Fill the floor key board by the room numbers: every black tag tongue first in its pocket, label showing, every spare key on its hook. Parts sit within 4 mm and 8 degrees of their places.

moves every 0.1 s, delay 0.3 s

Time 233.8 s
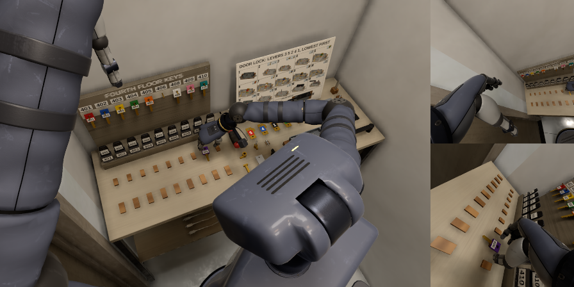C557 R498749409494598517405500470023t515521625i515573626m507544574r490540566l478539560e596680394 L458572334500600500572500431096t515512623i521394624m504394625r487393622l472396602e455574258

R499510500
hold
R501500500
hold
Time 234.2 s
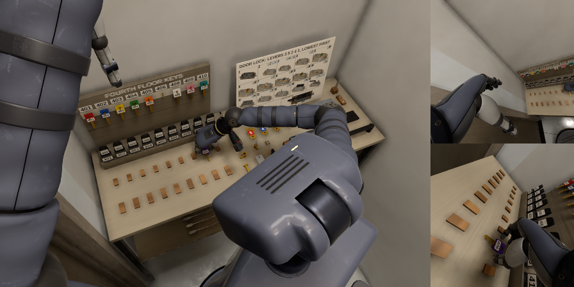C557 R494757410495598517405500470023t515521625i515573626m507544574r490540566l478539560e592685394 L457572334500600500572500431096t515512623i521394624m504394625r487393622l472396602e455574258

Rt500505500i500494500
Rt500506500i500493500
Rt500506500i500493500
Rt500505500i500492500
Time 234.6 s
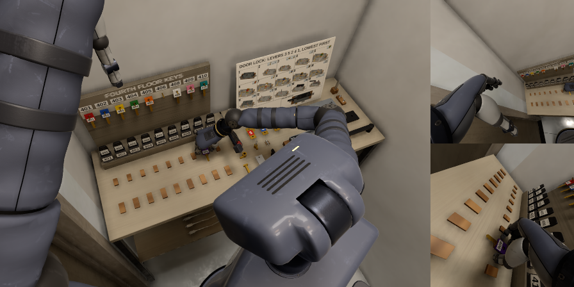C557 R495758410494598517405500470022t515521625i515573626m507544574r490540566l478539560e592685394 L458572334500600500572500431096t515512623i521394624m504394625r487393622l472396602e455574258

Rt500501499i500497499
Rt501505499i501493498m499500499l501500499
R500498500t501509498i501492497m500500497r500500497l501500497
R500487500501500500500
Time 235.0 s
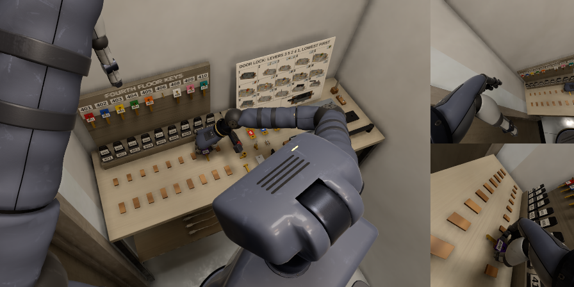C557 R495758410494598517405500470014t515526625i515566627m507544574r490540566l478539560e592685394 L458572334500600500572500431096t515512623i521394624m504394625r487393622l472396602e455574258

R498475500503500501500t501510498m500500497r500500497
R492469501509500503500t500509498m500500497r500500497l501500497
R486468500516500506500m500500497
R482468501522499508500
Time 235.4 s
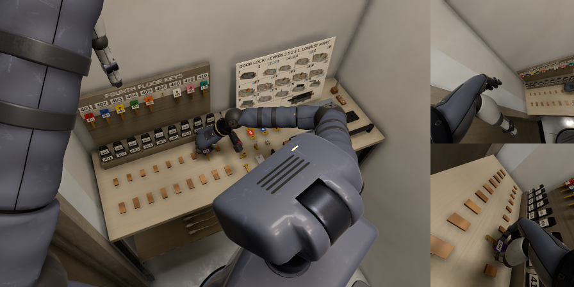C557 R495754410494598518405500470013t515526625i515565625m507544572r490540563l479539557e594682394 L458572334500600500572500431096t515512623i521394624m504394625r487393622l472396602e455574258

R479469501524498509500t501508498i501492498m500500497r500501497l500501498
R478470501525499509500
R479472502525499509500
R479472503525499509500m500501498r500501499l500501499
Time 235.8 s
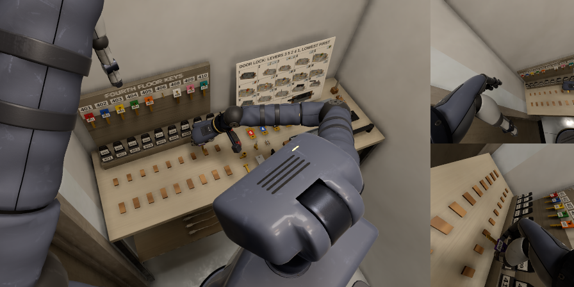C557 R488740412486590542405499469013t515527624i515565625m507544568r490540561l479539555e595682394 L458572334500600500572500431096t515512623i521394624m504394625r487393622l472396602e455574258

R479472503525499509500
R479472503526499510500
R479472503526499510500
R479472503526499509500r499501499
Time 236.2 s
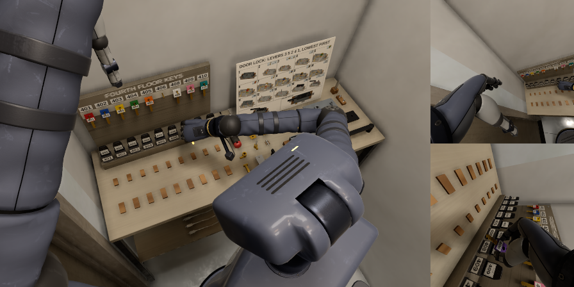C557 R478727414475566570405499467013t515527624i515565625m507545566r490541558l479541553e592689392 L458572334500600500572500431096t515512623i521394624m504394625r487393622l472396602e456574258

R479473505526499509500e486518491
R479476510525498509500e486517490
R481480515523498508500e486518488
R486487518519499507500e489516489
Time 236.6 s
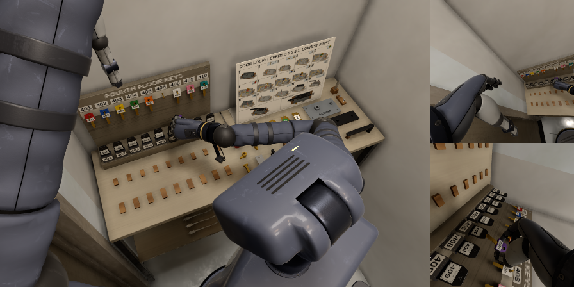C557 R469714416467532589406499466013t515527624i515565625m507545565r490542558l479541552e586698387 L458572334500600500572500431096t515512623i521394624m504394625r487393622l472396602e456574258

R490493518514500505500e491513491
R495497512
R499499504502500501500
hold
